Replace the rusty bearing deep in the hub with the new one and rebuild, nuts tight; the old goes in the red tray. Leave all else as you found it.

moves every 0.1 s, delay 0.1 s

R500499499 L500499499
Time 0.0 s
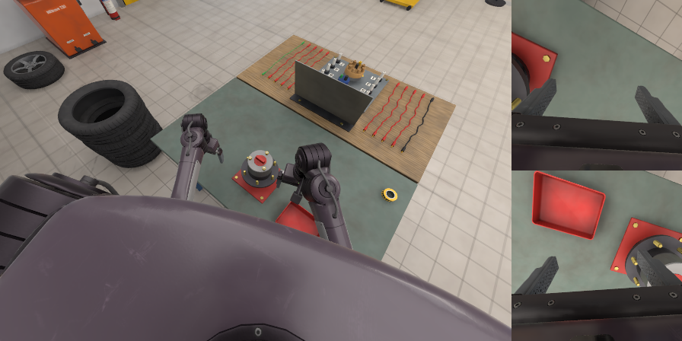C563 R533649311500600500406500533110e553622227 L447674359500600500405500532110e446622269 E519563

hold
R501499502502498499500
R501497508504496498500
R500495514507494498500
R499493520510492497500 L501499499
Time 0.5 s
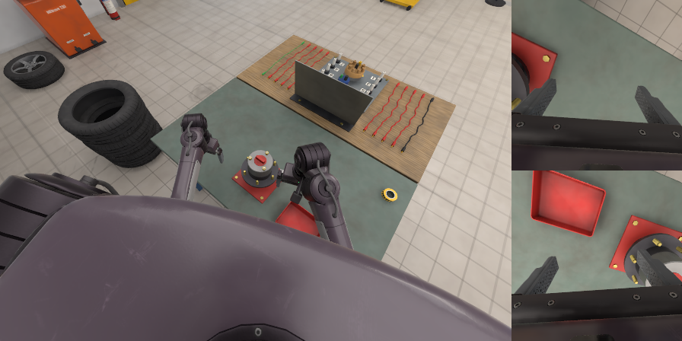C563 R533649313502600503405501530110e554622228 L447674359500600500405500532110e446622269 E519563

R498490525512489495500
R497487530514486493500
R494485534515483493500
R492483536517481492500
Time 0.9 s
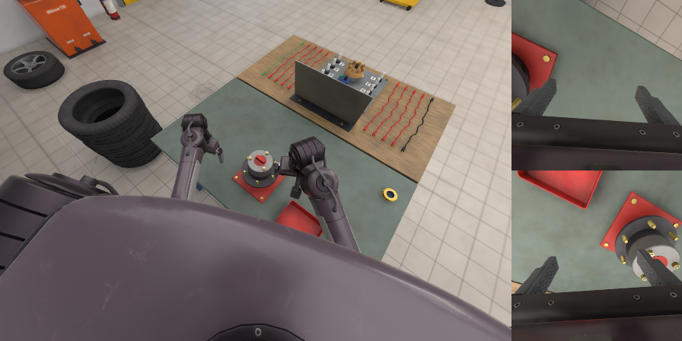C563 R532645324507598521401504514110e560622233 L447674359500600500405500532110e446622269 E519563

R490480538519479491500
R488479537519477489500
R485479536519474488500
R484480534518472487500
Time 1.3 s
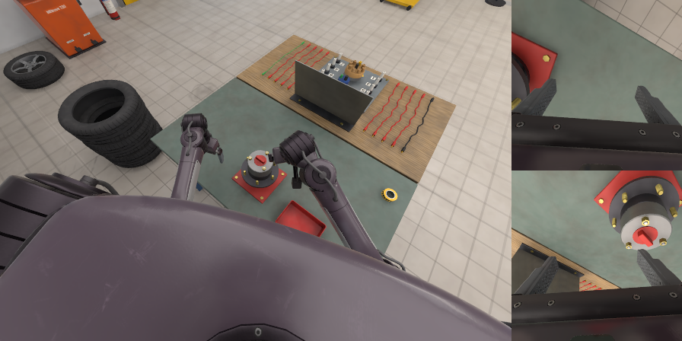C563 R527637341510587548403519485110e570618243 L447674359500600500405500532110e446622269 E519563

R483481530518471486500
R483484526517470485500
R486490521514469484500
R490496516512468483500e528472518
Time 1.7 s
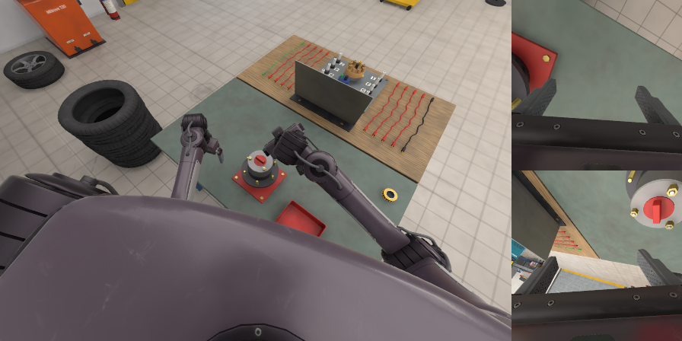C563 R520629355501569572424547455110e585608255 L447674359500600500405500532110e446622268 E519563

R495501511510468482500e531466517
R504506506507469482500e531461516
R511509501503472483500e529459514
R516511495499475484500e524459513
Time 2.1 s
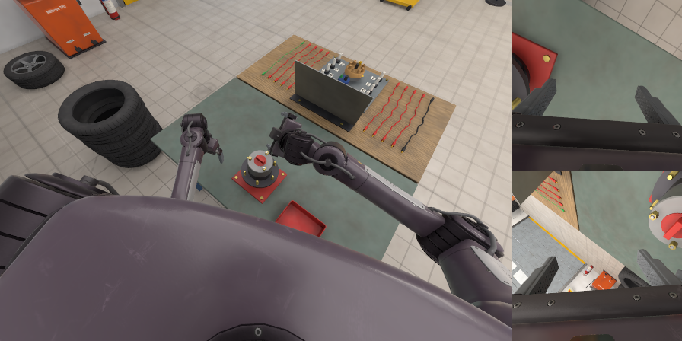C563 R517629361482561577467570437110e598593262 L447674359500600500405500532110e446622268 E519563

R523512492495479484500e520458512
R532512489493482485500e518456509
R541511487491485485500e517456505
R550509485489488486500e515459501
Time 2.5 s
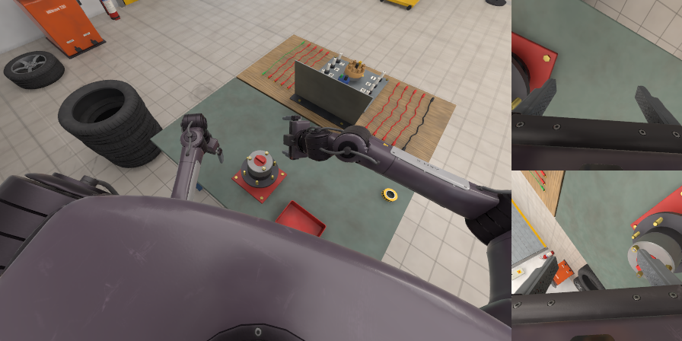C563 R527635358473570566507570429110e607574267 L447674359500600500405500532110e446622268 E519563

R556506483487492487500e514457499
R561502480486495487500e511459497
R563497478486498488500e509462494
R563493476486500490500e509464493
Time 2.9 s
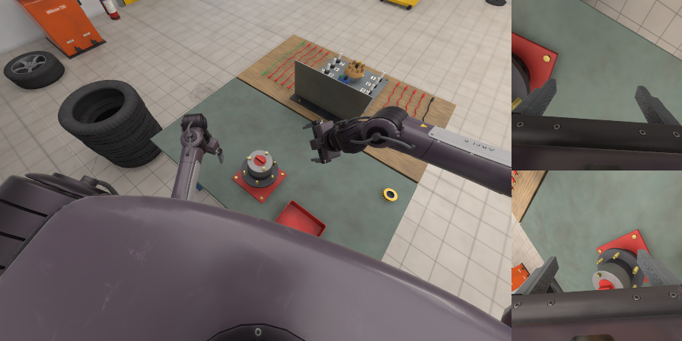C563 R551638351481585548530552420110e614556265 L447674359500600500405500532110e446622268 E519563

R561489474486502492500e506467491
R557486473486505494500e505470489
R552483472487506495500e504472488
R547482471488507496500e503476488
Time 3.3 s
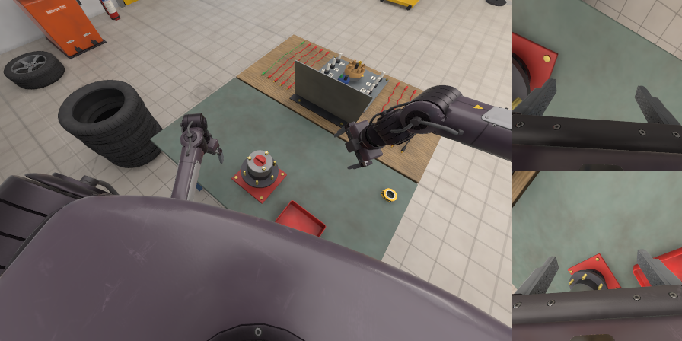C563 R578634340494595529532530410110e618541260 L447674359500600500405500532110e445622268 E519563

R542482471489508497500e502480489
R536482472490508498500e501482490
R530482475491507499500e500484491
R524484477492507499500e500487492
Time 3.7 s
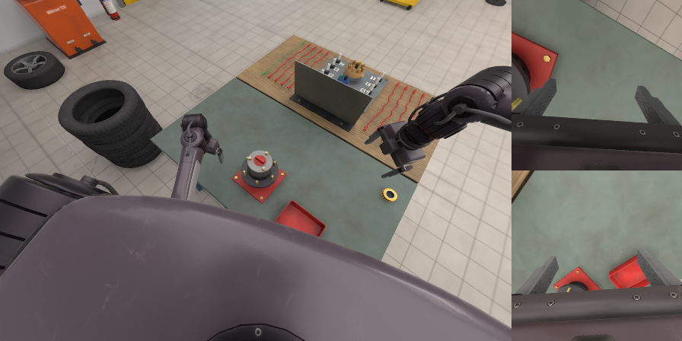C563 R597626328500599513523513403110e620531252 L447674359500600500405500532110e445622268 E519563

R519486479493507500500e500490493
R515487482495506500500e500491493
R511489485496505500500e499493496
R507492489497504500500e499495498
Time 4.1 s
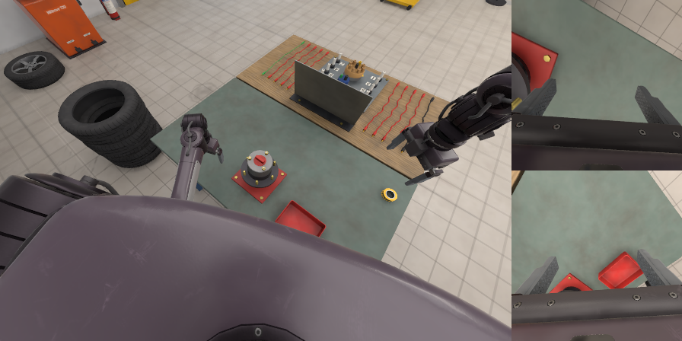C563 R607620319501600503513503401110e620526247 L447674359500600500405500532110e445622268 E519563

R504495493498502500500e499497501
R502498496e499498502
R500499498
hold
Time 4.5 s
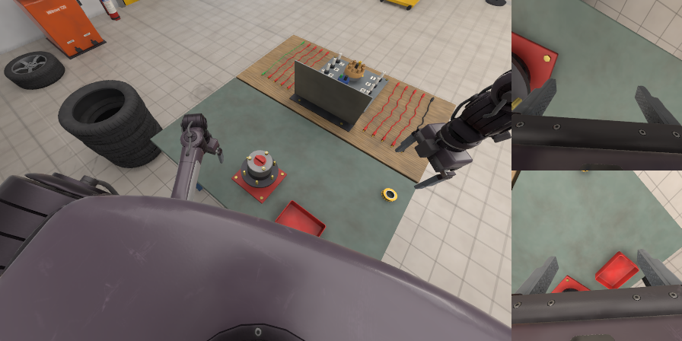C563 R609618316500600500509500400110e620525246 L447674359500600500405500532110e445622268 E519563

hold
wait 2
R498499499
R498498498
hold
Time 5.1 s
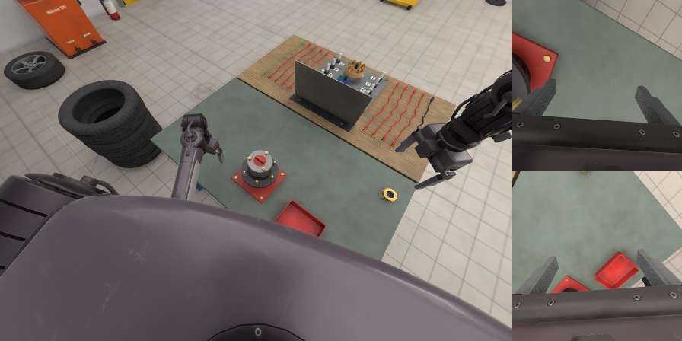C563 R609618316500600500509500400110e620525246 L447674359500600500405500532110e445622268 E519563

hold
hold
B500502499
B500508494
B499518488
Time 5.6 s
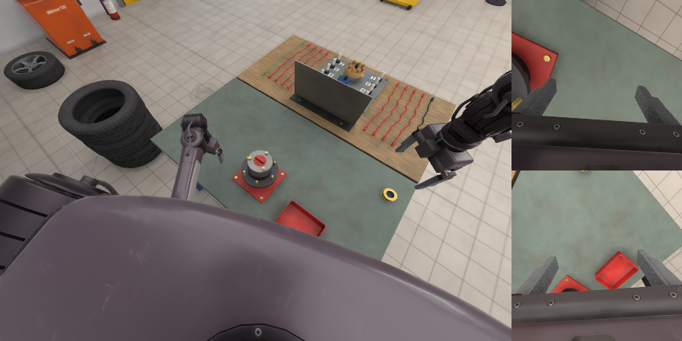C563 R609617316500600500509500400110e620525246 L447674359500600500405500532110e445622268 E519563

B499528481
R493498500500500500500 B499538475
R494498500 B500546470
B500552466
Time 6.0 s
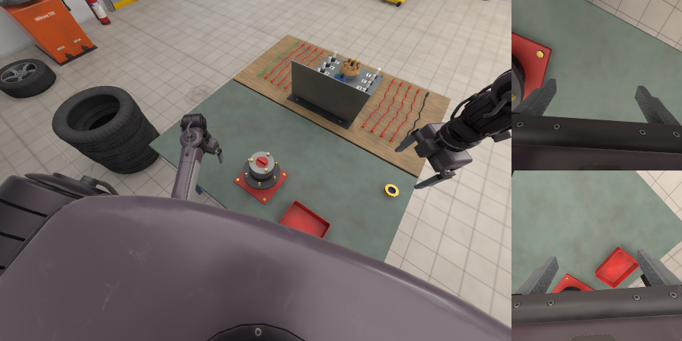C563 R608618316500600500509500400110e618525246 L446674359500600500405500532110e444622269 E519563

B500556463
B500559460
B500561459
B500561459
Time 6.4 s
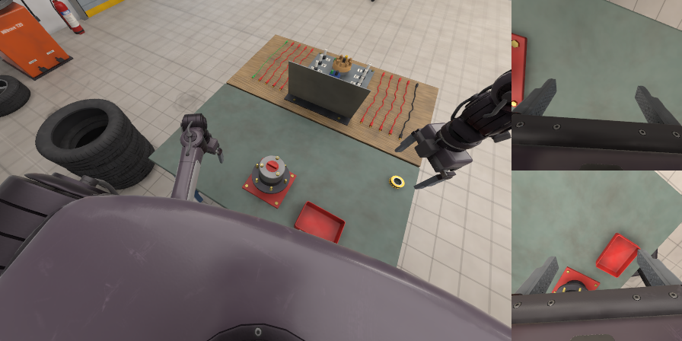C563 R609617316500600500509500400110e620525246 L447674359500600500405500532110e445622269 E519563

B500559460
B500556463
B499551466
B499545470
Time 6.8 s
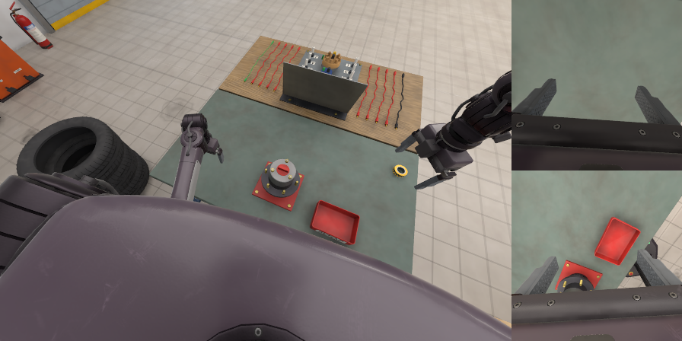C563 R609617316500600500509500400110e621525246 L447674359500600500405500532110e446622269 E519563

B499537475
B500528481
B500519487
B500509494
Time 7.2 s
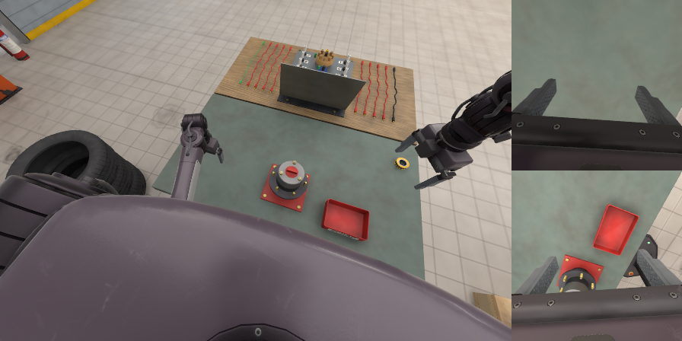C563 R610617316500600500509500400110e622525245 L448674359500600500405500532110e447622268 E519563

hold
hold
hold
hold
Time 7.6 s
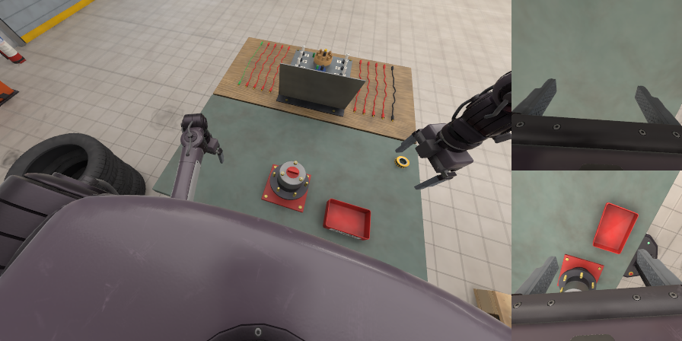C563 R609618316500600500509500400110e620525245 L447674359500600500405500532110e445622268 E519563

hold
hold
E488495
E464485
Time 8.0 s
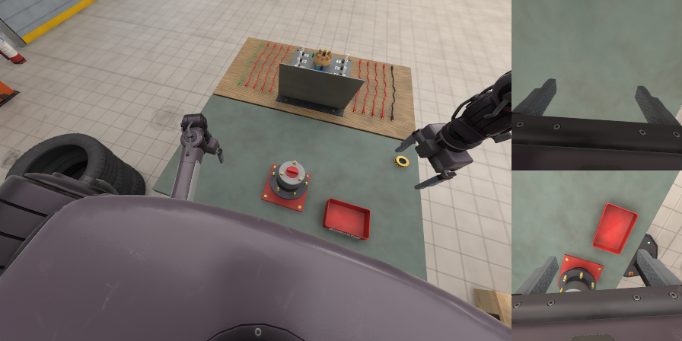C563 R609617316500600500509500400110e620525246 L447674359500600500405500532110e445622268 E519563

E439475
E429471
E441476
hold
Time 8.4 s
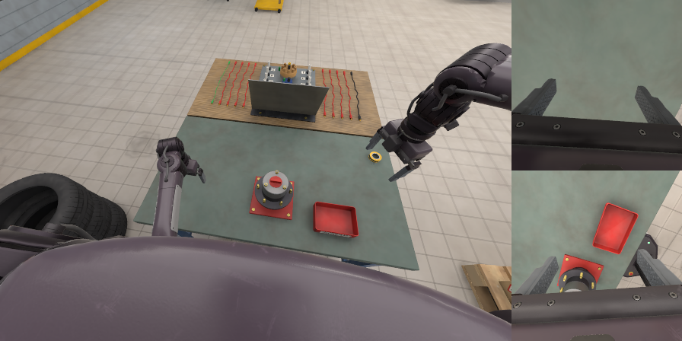C558 R591619335500600500529500404110e616526269 L423675345500600500401500512110e440623255 E507558

hold
hold
hold
hold
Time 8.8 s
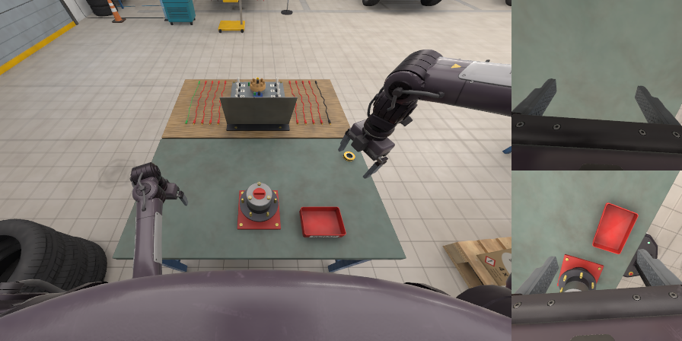C555 R578619345500600500541500409110e612527282 L411676334500600500400500500110e438624247 E500555

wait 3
L500499501501501501500
L500497505502502502500
L499495508502503503500
L500494512503504504500
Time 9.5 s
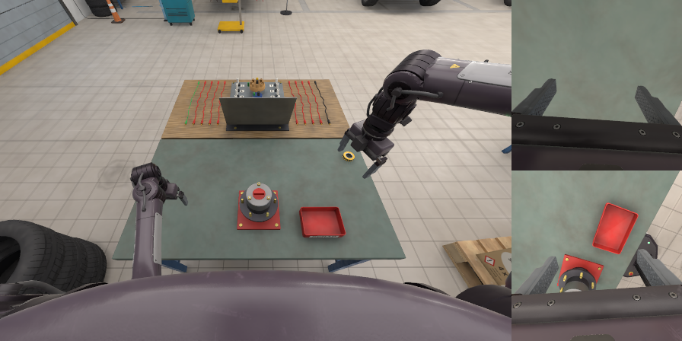C555 R578619345500600500541500409110e611527282 L411675335498600501400498501110e438624247 E500555

L501493516505505505500
L501491520506507506500
L503489523507508507500
L505488525508509508500
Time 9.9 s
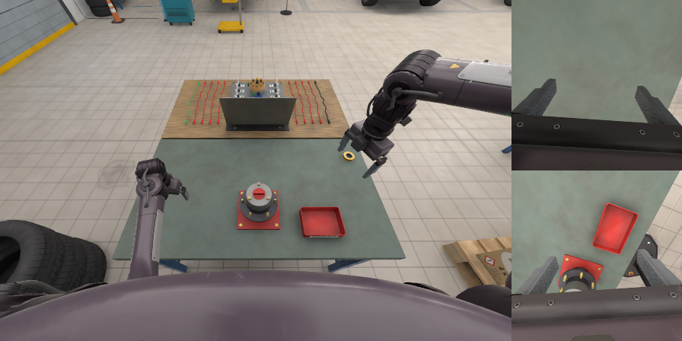C555 R578619345500600500541500409110e611527282 L411672342491599508401491509110e434623249 E500555

L508487526508511509500
L510487527509513509500
L513488528510514509500
L517488527510515510500
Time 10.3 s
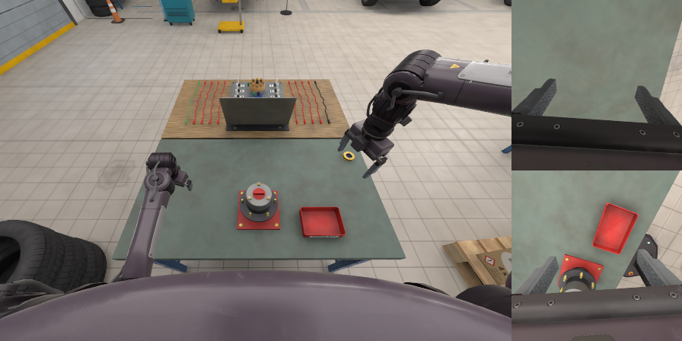C555 R578619345500600500541500409110e611527282 L415667354481596522406476523110e428622251 E500555

L521490524510516510500e477492508
L525493521509518509500e476491508
L527498517509519508500e477491508
L529503512508520508500e477490508
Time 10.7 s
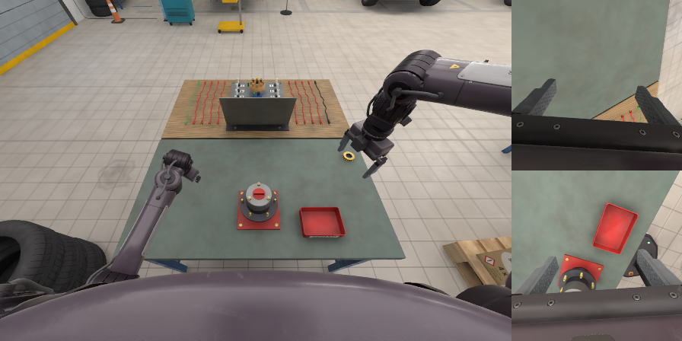C555 R578619345500600500541500409110e611527282 L424663365475588541419458540110e418619254 E500555

L531508505506521508500e477488507
L531515497505523507500e477487506
L530520490503524506500e476486506
L530521486501526506500e477484510
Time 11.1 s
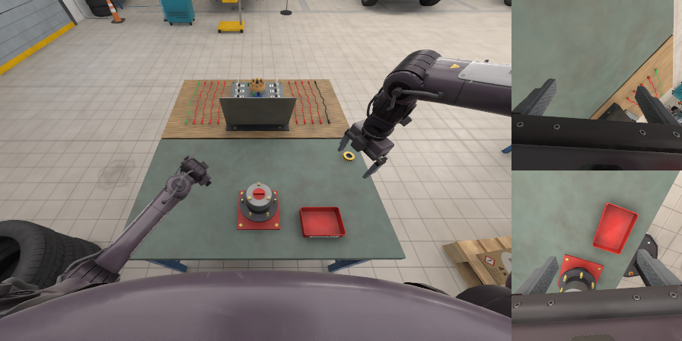C555 R578619345500600500541500409110e611527282 L438667368480580557441444558110e407613256 E500555

L530516488500529507500e480481516
L529509492499532510500e483479523
L524504496498535513500e486476528
L516502496497535515500e487473529
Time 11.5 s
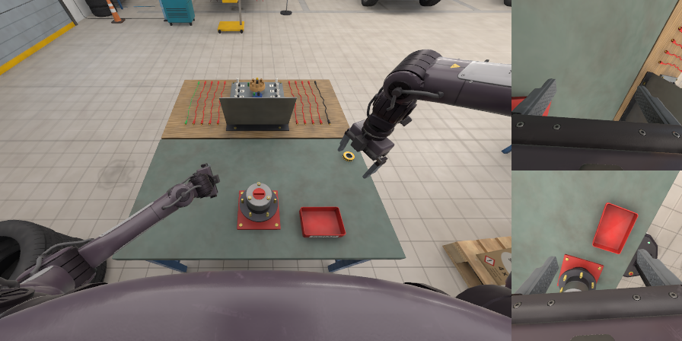C555 R578619345500600500541500409110e612527282 L451674364497578562479439576110e397605263 E500555

L507502493496534515500e488471528
L500501492496532514500e489470525
L499494495496529512500e492471524
L503485500497527509500e495470525
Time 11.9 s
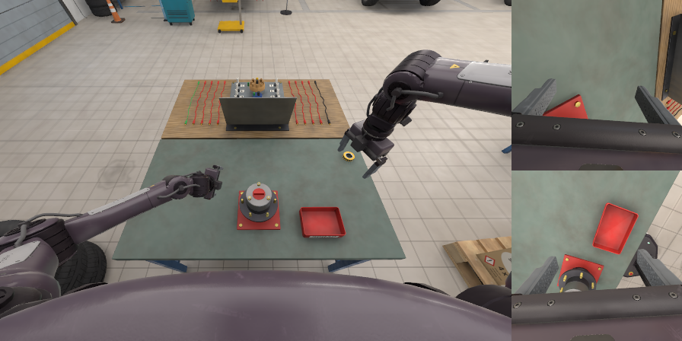C555 R578619345500600500541500409110e611527282 L455676361509582556533444576110e391592274 E500555

L508478504498525507500e498471524
L508475504498523506500e500471522
L505474502497522506500e500470520
L498474500497520507500e500469518
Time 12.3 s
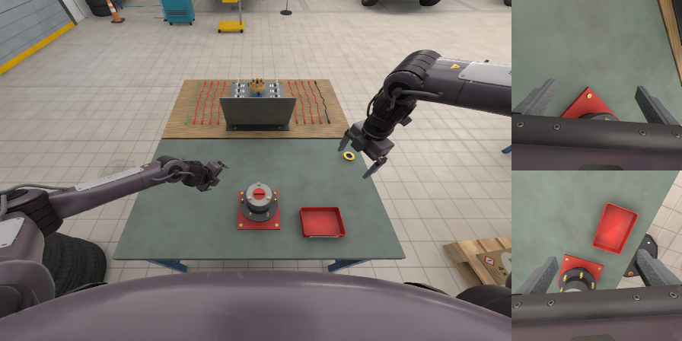C555 R578619345500600500541500409110e612527282 L458668363519586548566453558110e389579284 E500555

L493476497496518507500e500469515
L488476495495517507500e501468513
L484476494495515507500e501469510
L480476493494513508500e501470508
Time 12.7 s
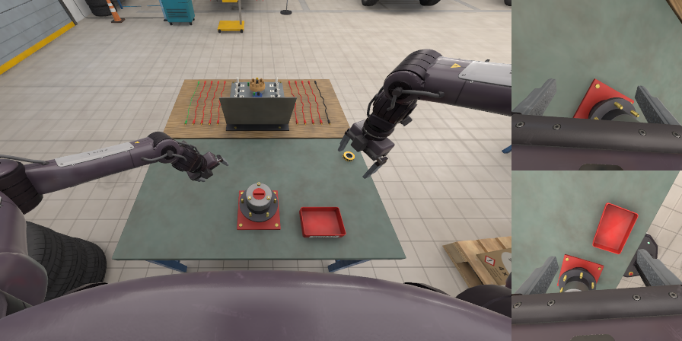C555 R578619345500600500541500409110e612526282 L455657362522590537585464539110e388565289 E500555

L477476492494511508500e501471506
L476476492494509507500e500472503
L476476490494508507500e502474502
L475476489493507507500e501474501
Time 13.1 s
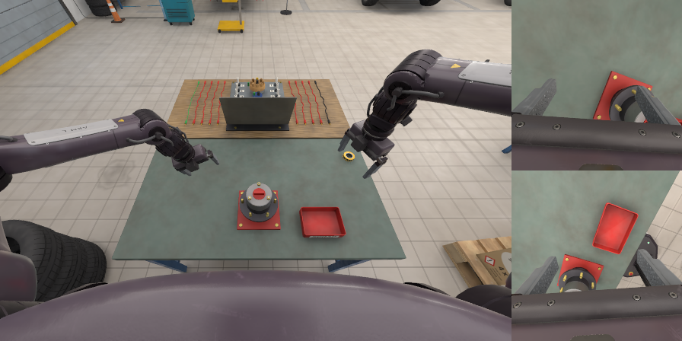C555 R578619345500600500541500409110e612526282 L445646359517595525594477526110e387551290 E500555

L474476489493505506500e502475500
L475477490494504506500e502475499
L476478489494503505500e501480498
L478478488494502504500e501481497
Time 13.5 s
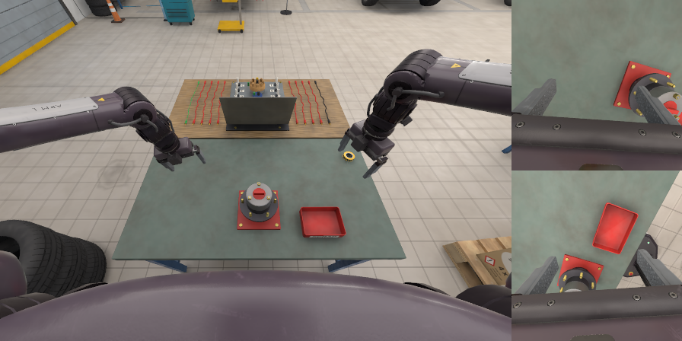C555 R578619345500600500541500409110e612526282 L434636355509598515597488519110e386540289 E500555

L480480488495501504500e502481497
L482481489496501504500e502484497
L484482489496501503500e502487498
L486485490496500502500e502489498
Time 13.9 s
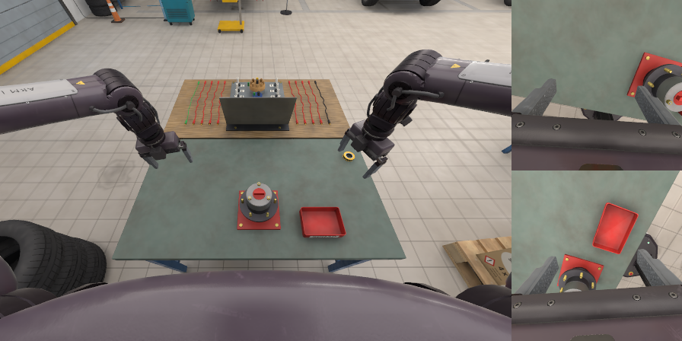C555 R578619345500600500541500409110e612526282 L426627351504600507598495517110e386532286 E500555

L488487491496499502500e503489499
L489488492e503492500
L492490493498500501500e502492499
L494493494498500501500e503495501
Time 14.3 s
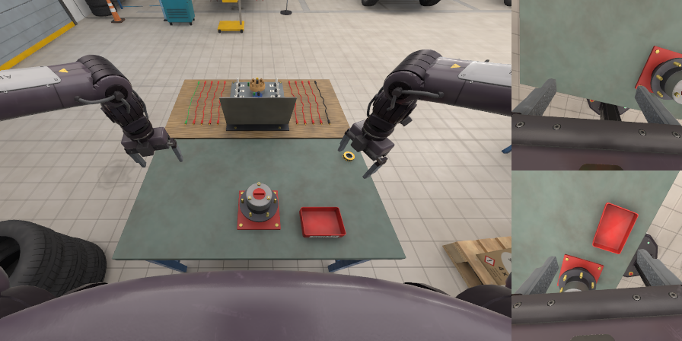C555 R578619345500600500541500409110e612526282 L420621347501600502598499518110e385528283 E500555

L496494496
L498497497
hold
hold
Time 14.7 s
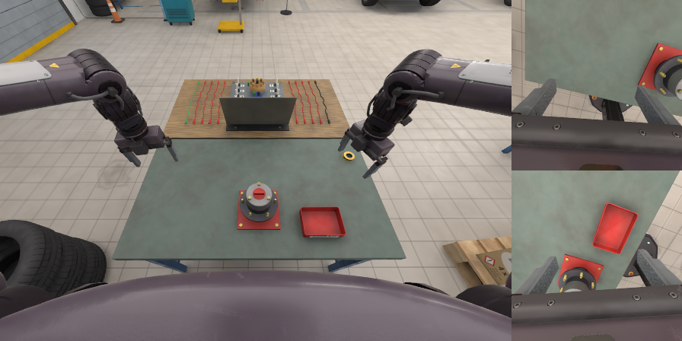C555 R578619345500600500541500409110e612526282 L418619346500600500598500518110e385526282 E500555

hold
hold
L500499498
L501498497
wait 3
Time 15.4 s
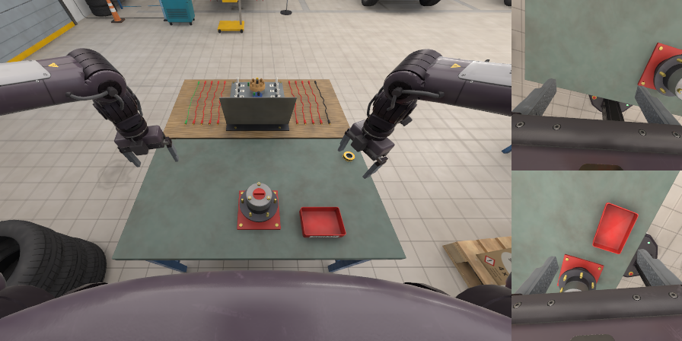C555 R578619345500600500541500409110e612526282 L418619345500600500598500518110e385526282 E500555

R500501499 L500502499
R500506499e498506503 L500506499e504506505
R500512498e498513503 L499512499e503512504
R500518498e498518503 L500518498e503518504
R500522499e497521504 L500522498e503521504
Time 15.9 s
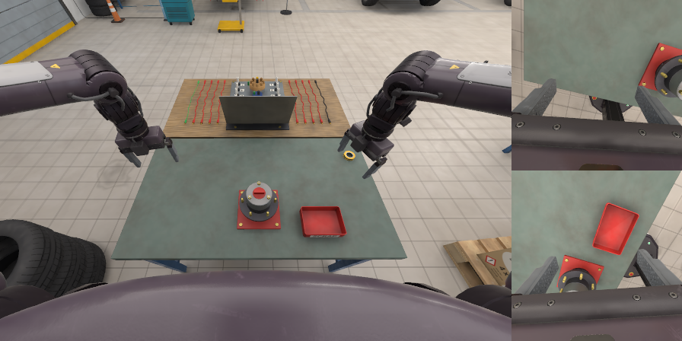C555 R578620345500600500541500409110e612527282 L418619345500600500598500518110e385526283 E500555

R500526499e497523504 L500525499e503524505
R500523499e498523503 L500522499500500500500e503523504
R500521499e498522503 L500521498e503522504
R500520498e498521503 L500520498e502521504
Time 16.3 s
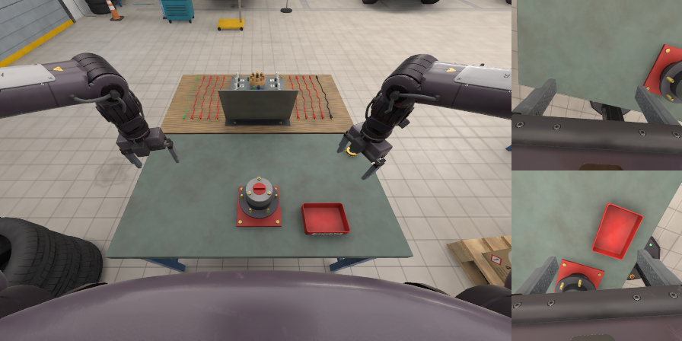C555 R578621345500600500541500409110e612527282 L418621345500600500598500518110e385527283 E500555

R500518498e498519503 L500518498e502520504
R500516499e498518503 L500517499e503518503
R500517499e497519503 L500518499e503519503
R500520499e498521503 L500520499e503521503
